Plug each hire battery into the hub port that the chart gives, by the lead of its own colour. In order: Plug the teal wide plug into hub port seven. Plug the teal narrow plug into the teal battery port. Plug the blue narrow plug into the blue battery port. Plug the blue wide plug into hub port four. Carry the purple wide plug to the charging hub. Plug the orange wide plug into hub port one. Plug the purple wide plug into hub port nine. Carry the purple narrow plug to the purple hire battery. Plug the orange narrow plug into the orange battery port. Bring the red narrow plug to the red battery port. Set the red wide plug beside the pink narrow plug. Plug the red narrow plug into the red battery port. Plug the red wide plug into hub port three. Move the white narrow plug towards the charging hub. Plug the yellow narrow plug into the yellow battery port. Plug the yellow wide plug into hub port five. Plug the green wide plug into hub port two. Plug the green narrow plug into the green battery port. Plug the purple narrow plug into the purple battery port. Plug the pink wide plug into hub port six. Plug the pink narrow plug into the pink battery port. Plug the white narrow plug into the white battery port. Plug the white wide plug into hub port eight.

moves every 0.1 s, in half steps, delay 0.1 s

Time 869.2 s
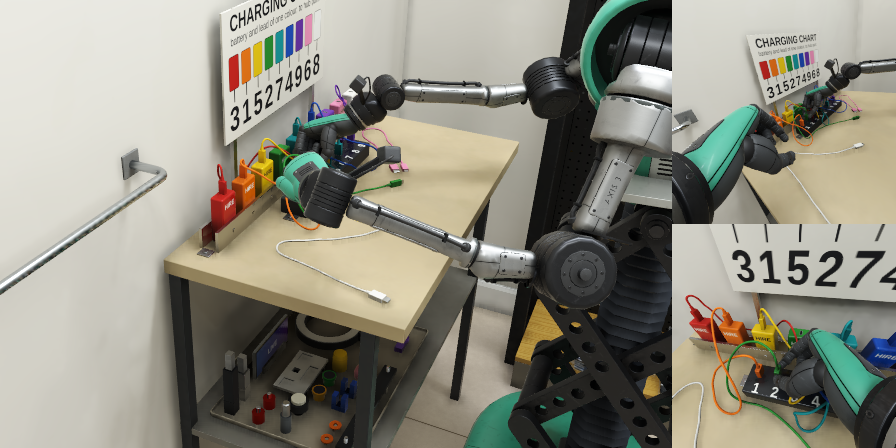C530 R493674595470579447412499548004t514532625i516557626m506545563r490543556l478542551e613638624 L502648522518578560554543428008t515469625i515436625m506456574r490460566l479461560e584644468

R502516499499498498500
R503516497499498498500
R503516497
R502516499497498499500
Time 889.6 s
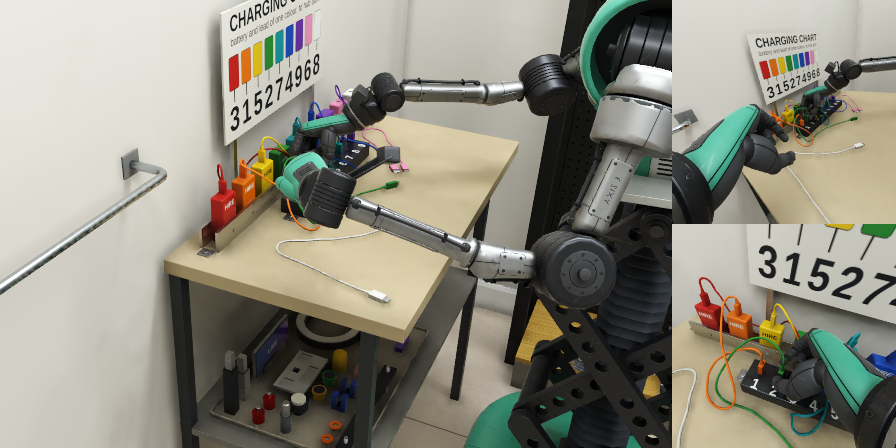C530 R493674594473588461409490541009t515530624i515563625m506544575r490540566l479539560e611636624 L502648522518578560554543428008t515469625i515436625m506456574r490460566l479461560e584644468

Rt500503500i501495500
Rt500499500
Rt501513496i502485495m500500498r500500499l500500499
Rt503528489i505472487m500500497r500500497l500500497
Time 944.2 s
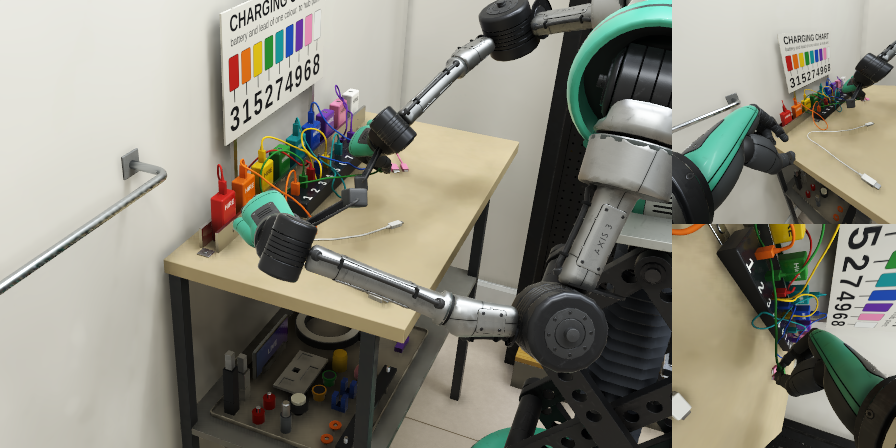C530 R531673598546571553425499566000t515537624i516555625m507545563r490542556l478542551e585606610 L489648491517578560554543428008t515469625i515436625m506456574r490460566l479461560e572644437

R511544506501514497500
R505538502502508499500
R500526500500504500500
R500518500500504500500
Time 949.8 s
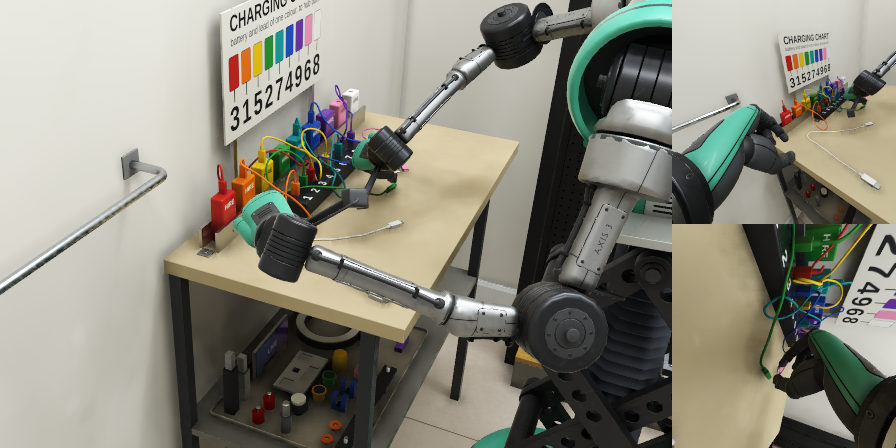C530 R533681607550565557425500566005t515532624i516561625m506543574r490540566l479539560e587608610 L489648491517578560554543428008t515469625i515436625m506456574r490460566l479461560e572644437

R497500503t500501500i500500501m500501500r500501500l501500500
Rt500505499i500496499m500500499r500500499l500500499
Rt499498501i499503501m500500501r500500501l500500501
Rt500498501
hold
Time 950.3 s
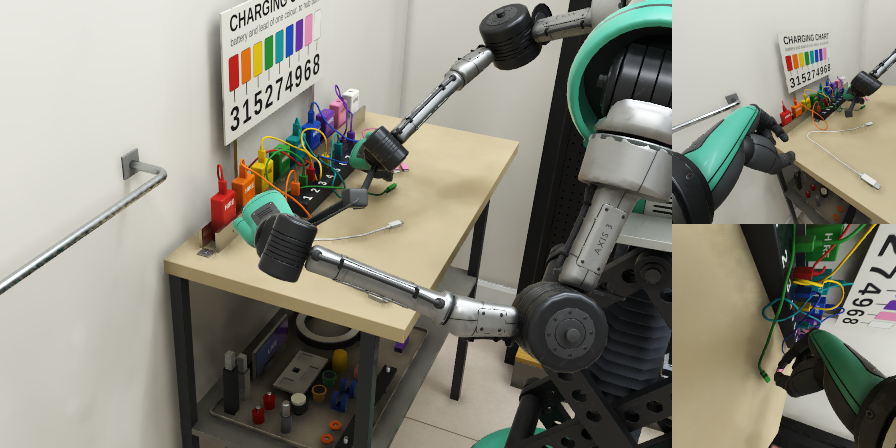C530 R532681608551565557425500566001t515535624i516558625m506544574r490540565l478539559e586609610 L490648491517578560554543428008t515469625i515436625m506456574r490460566l479461560e572644437

hold
R504506498507500506500i500501500
R507512497511500510500
R507514495508498509500
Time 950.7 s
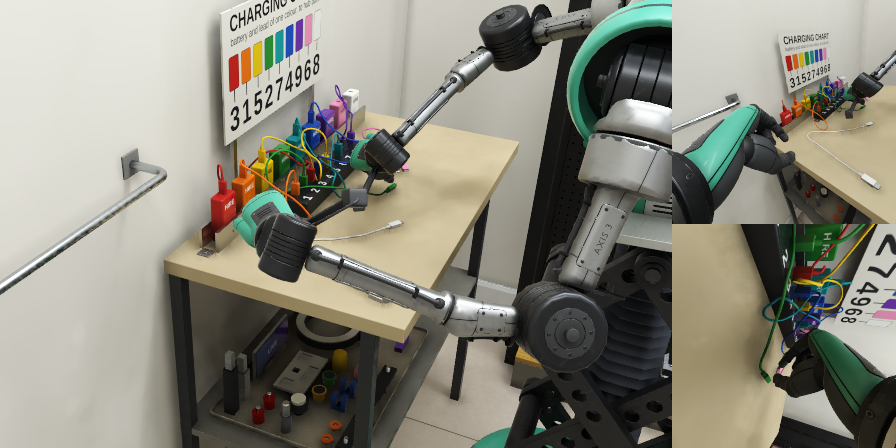C530 R533682608549564559425496566004t515533624i516560625m506544574r490540566l478539560e586609609 L489648491517578560554543428008t515469625i515436625m506456574r490460566l479461560e572644437

R504510498
R500506500500500500500
R501504502
R504504498
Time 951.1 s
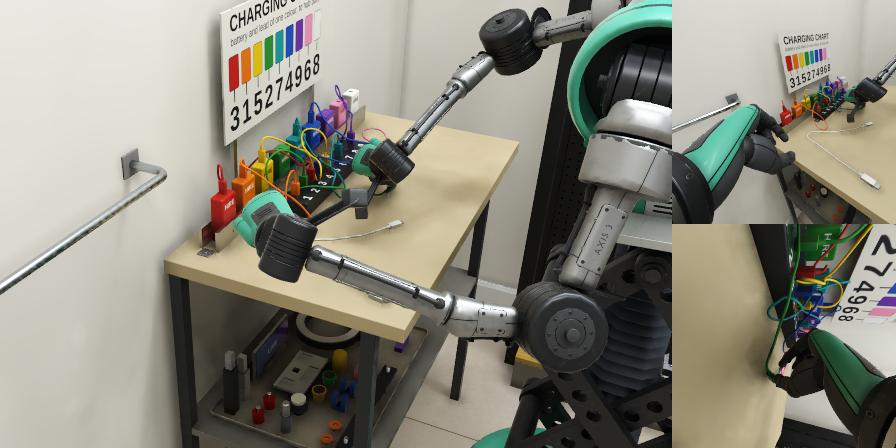C530 R533684607547564561425492566003t513534624i516560625m506544574r490540566l478539560e586611608 L490648491517578560554543428008t515469625i515436625m506456574r490460566l479461560e572644437

R507504497
R508504494t503500500
R508504494
R508506494t504499500e497498499
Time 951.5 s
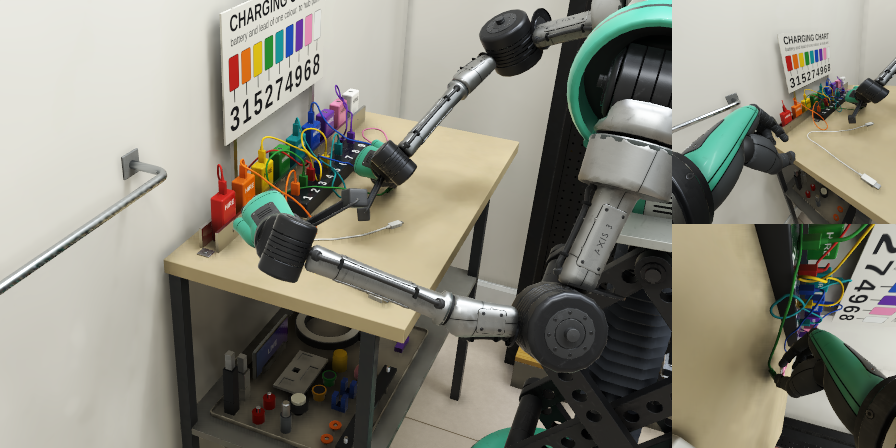C530 R534684606547564561425493566003t513533624i516560625m506544574r490540566l478539560e586611608 L490648491517578560554543428008t515469625i515436625m506456574r490460566l479461560e572644437

R507506495
R505506496t503500500
R505504496t500501500
R504502498t498501500
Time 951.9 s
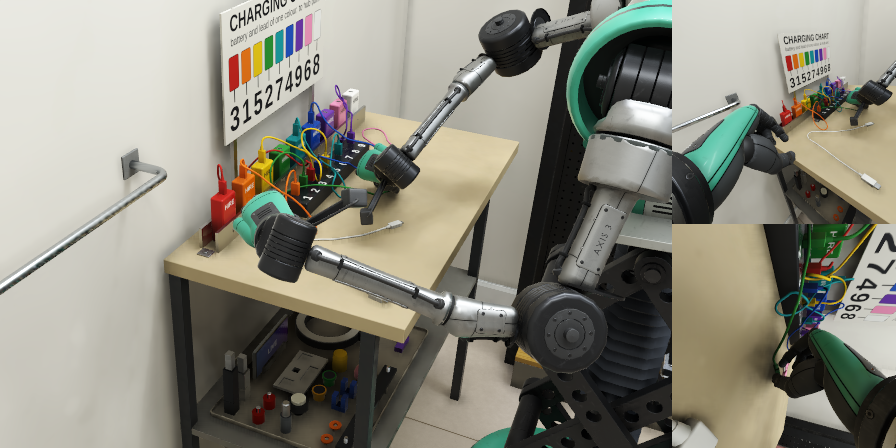C530 R535685605547564561425493566004t517533624i516560625m506544574r490540566l478539560e586611608 L489648491517578560554543428008t515469625i515436625m506456574r490460566l479461560e572644437

R502500499
hold
hold
hold
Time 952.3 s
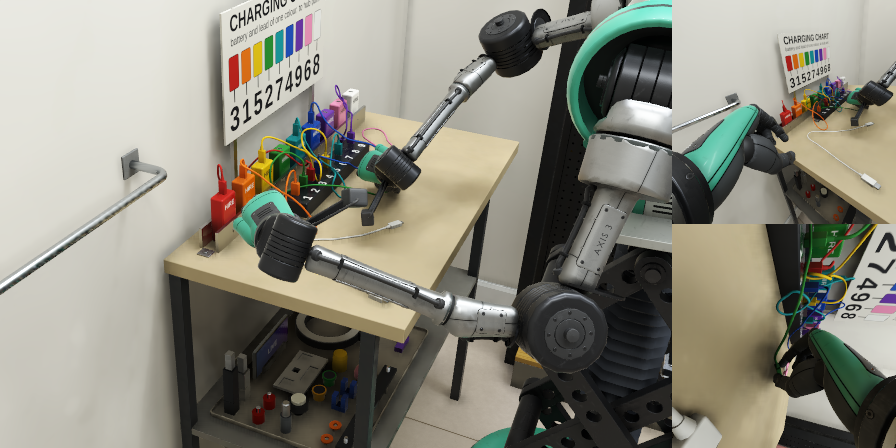C530 R536686605547564561425493566003t515534624i516560625m506544574r490540566l478539560e586611608 L489648491517578560554543428008t515469625i515436625m506456574r490460566l479461560e572644437

R500490500
R500482500
R496482502500502500500
R495488504500504500500
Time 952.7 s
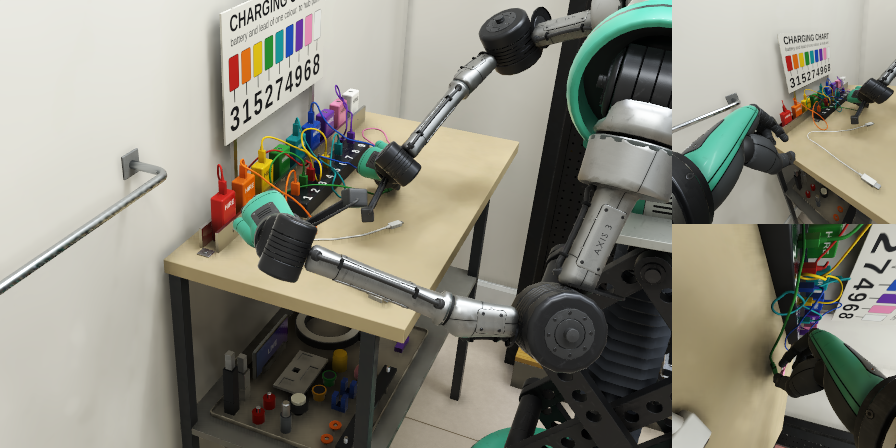C530 R536683605547564561425493566003t515534624i516560625m506544574r490540566l478539560e586611609 L489648491517578560554543428008t515469625i515436625m506456574r490460566l479461560e572644437

R497494503500504500500
hold
hold
R497498503t500502500i500498500
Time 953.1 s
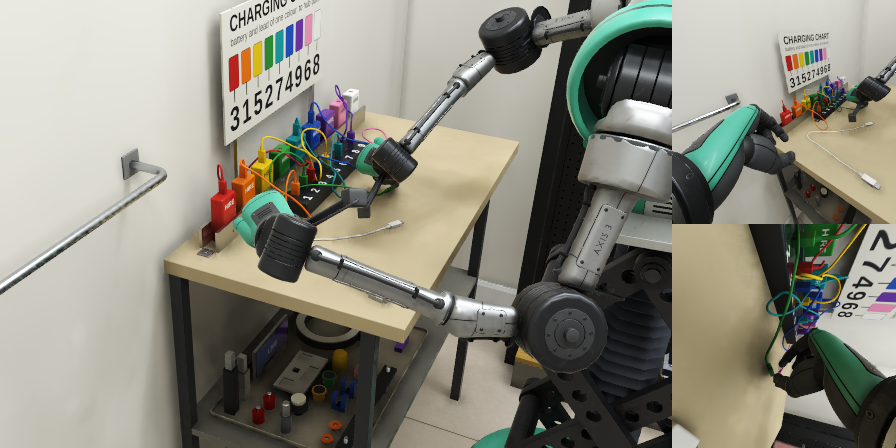C530 R535683606548564560426493567003t515534624i516560625m506544574r490540566l478539560e586610609 L489648491517578560554543428008t515469625i515436625m506456574r490460566l479461560e572644437

R493498505t500504499i500496499m500500499r500500499l501500499
Rt500501500i500499500m500499500r500499500l501500500
Rt500501500i500499500m500500501r500499500
Rt501506498i501494498m500500499r500500499l500500499
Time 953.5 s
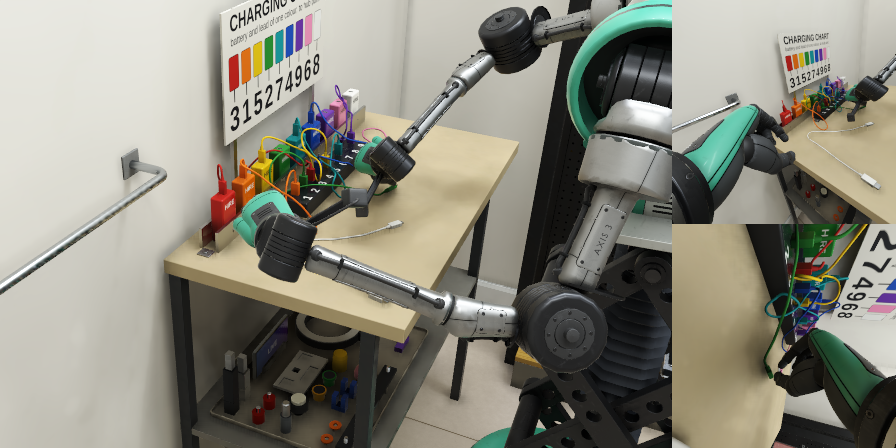C530 R534682606548564560426493567000t515536624i516558625m506543574r490540566l479539559e586610609 L489648491517578560554543428008t515469625i515436625m506456574r490460566l479461560e572644437

Rt500499500i500501500m500501500r500501500l500499500
Rt500504499i500496499m500500499r500501499l500500499
Rt500507498i501493498m500500497r500500497l500500498
Rt501512496i502489496r500500497l501500497
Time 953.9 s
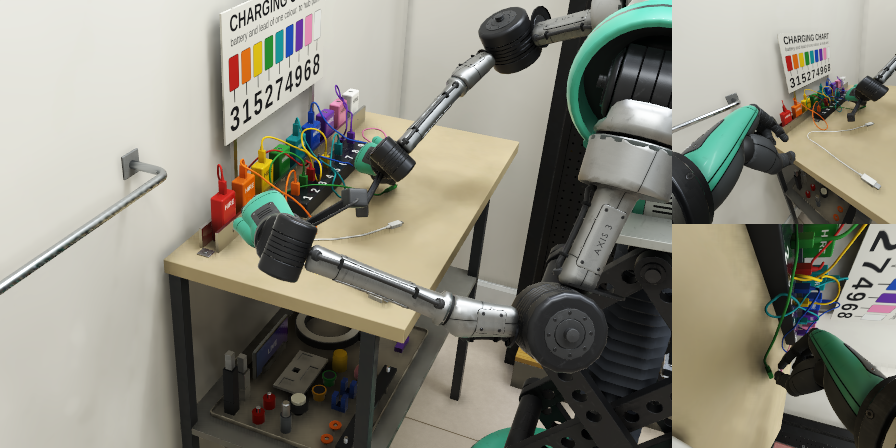C530 R534682606548564560426493567000t515539623i516555624m506544574r490541565l479539559e586610609 L489648491517578560554543428008t515469625i515436625m506456574r490460566l479461560e572644437

Rt499497502i499503502m500500502r500500502l500500501
Rt500498501i500502501m500500502r500500502
R502502504501500502500t500496501i500503501m500500503r500500503
R504506505m500500501l500500501
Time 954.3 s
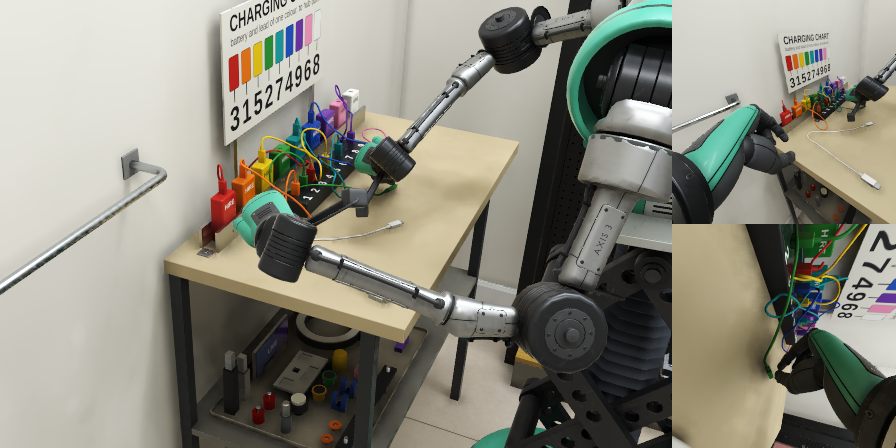C530 R534682606548564560426493567000t515539624i516554625m506544574r490540565l479539559e586610609 L489648491517578560554543428008t515469625i515436625m506456574r490460566l479461560e572644437

R503508503501500502500i499502501
R503508501
R504506498
R505506496t500501501
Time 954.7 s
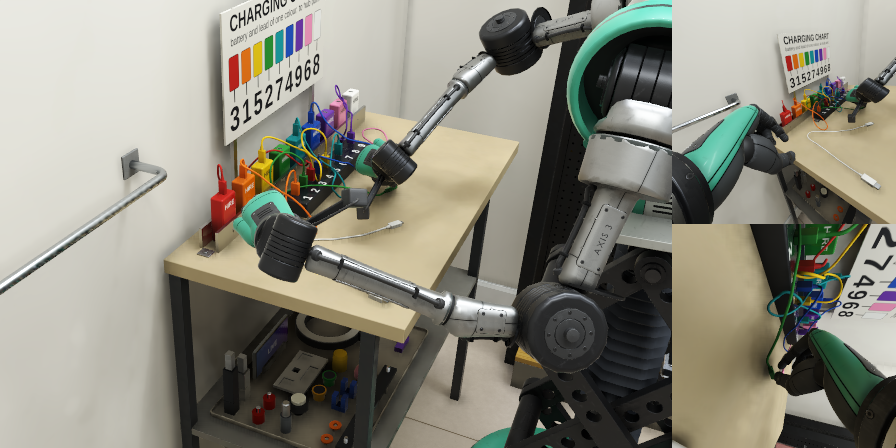C530 R535684607547564560426491567000t515537624i516557626m506543574r490540566l479539560e586611609 L490648491517578560554543428008t515469625i515436625m506456574r490460566l479461560e572644437

R505506496
R505506496
R503506497
R503508497t501499500
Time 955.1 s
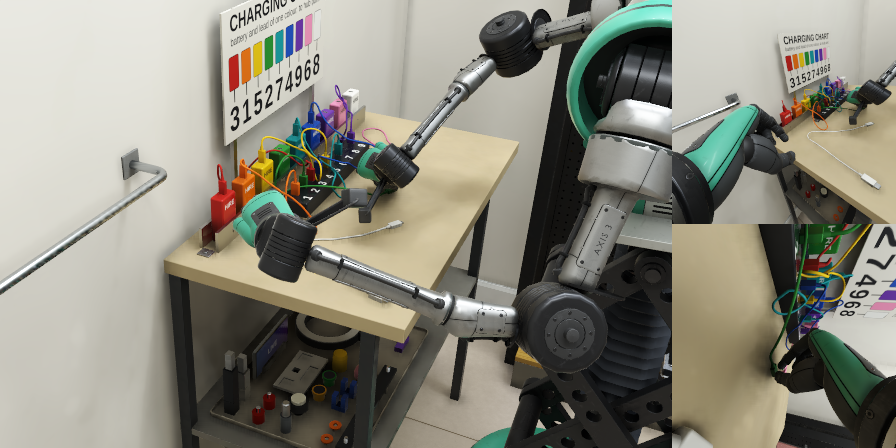C530 R536685606547564560426491567000t514538625i516557626m506543574r490540566l479539560e587612608 L489648491517578560554543428008t515469625i515436625m506456574r490460566l479461560e572644437

R504506498t502498500
hold
Rt503497500
Rt503497500i500498499
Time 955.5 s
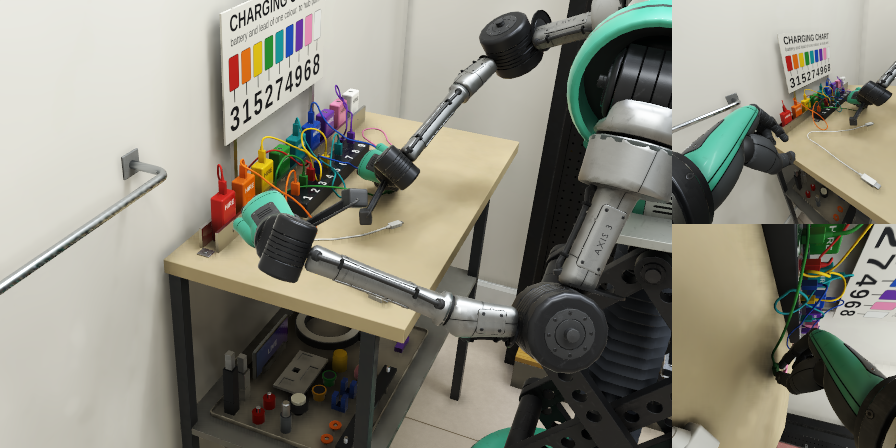C530 R536686606547564560426491567000t513538624i516558626m506543574r490540566l479539560e587612608 L490648491517578560554543428008t515469625i515436625m506456574r490460566l479461560e572644437

Rt504498500
hold
Rt502501500i501496499
Rt500507498i502492497m500500499r500500499l500500499
Rm500500498r500500498l500500498
Rt500502499i500498499m500500499r500500499l500500499
Rt500498500i499501500m500500501r500500501l500500501
Ri499502500
